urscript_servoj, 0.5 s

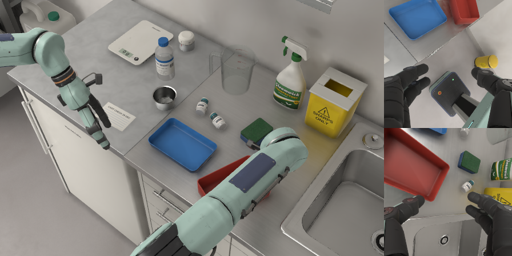R joints 10 43 4 58 -23 64 -32, 825 -326 148, 41 23 -88, 90 4 43, 87, tips 0 -60 177, 15 49 178, -15 49 178. L joints -2 23 8 94 -13 71 45, 586 93 206, 3 -49 -87, -53 -74 40, 87, tips 0 60 177, 15 -49 178, -15 -49 178. Torso joints 504. Camera 150 -604 1202, 47 40 -78, 63 -78 -2
servoj([0.1671, 0.7518, 0.0661, 1.0124, -0.3987, 1.1096, -0.5560]) # right
rq_move(109) # right
set_thumb([0.000, -0.060, 0.177]) # right
set_index([0.015, 0.049, 0.178]) # right
set_middle([-0.015, 0.049, 0.178]) # right
servoj([-0.0422, 0.3961, 0.1457, 1.6398, -0.2235, 1.2386, 0.7862]) # left
rq_move(109) # left
set_thumb([0.000, 0.060, 0.177]) # left
set_index([0.015, -0.049, 0.178]) # left
set_middle([-0.015, -0.049, 0.178]) # left
set_torso([0.504])

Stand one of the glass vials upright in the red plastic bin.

servoj([0.2110, 0.9724, 0.0777, 0.8153, -0.0631, 0.8561, 0.0283]) # right
rq_move(161) # right
set_thumb([0.000, -0.042, 0.177]) # right
set_index([0.015, 0.035, 0.178]) # right
set_middle([-0.015, 0.035, 0.178]) # right
servoj([0.1016, 0.4850, 0.2551, 1.6140, -0.0291, 1.1552, 0.4617]) # left
rq_move(166) # left
set_thumb([0.000, 0.042, 0.177]) # left
set_index([0.015, -0.033, 0.178]) # left
set_middle([-0.015, -0.033, 0.178]) # left
